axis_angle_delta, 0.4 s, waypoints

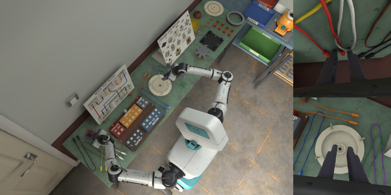R 521 -378 170, 41 11 -91, 26 -97 0, 23. L 694 318 17, 73 18 -66, -24 97 0, 23. Base. Camera 138 430 1825, 21 -33 -92, -77 -63 5

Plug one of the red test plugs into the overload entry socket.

right position: 0.1 0.0 0.0
left position: 0.0 0.1 -0.2; rotation: -0.35 0.71 0.61 0.3; gripper: 0.0
base: 0.0 0.0 0.0
